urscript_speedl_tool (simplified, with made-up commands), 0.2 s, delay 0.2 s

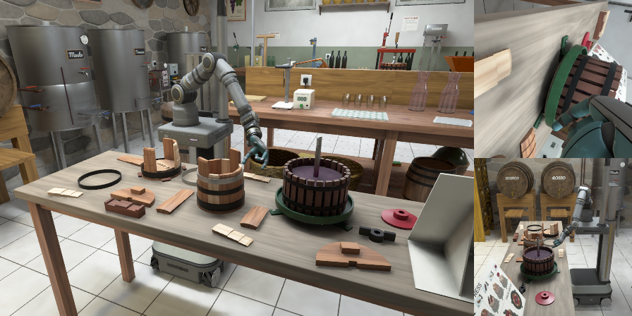R 61 426 1040, -45 57 -69, 86 8 -50, 45, tips 13 0 105, 13 78 105, 5 37 62. Base. Camera 514, 0 36 93, 100 0 0

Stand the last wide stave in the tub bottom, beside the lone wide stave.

speedl(in_tool([0.000, 0.000, 0.000, 0.00, 0.00, 0.00]), a=5)
rq_move(113)
set_thumb([0.000, 0.000, 0.000])
set_index([0.000, 0.000, 0.000])
set_middle([0.000, 0.000, 0.000])
set_base([0.133, 0.105, -0.01])
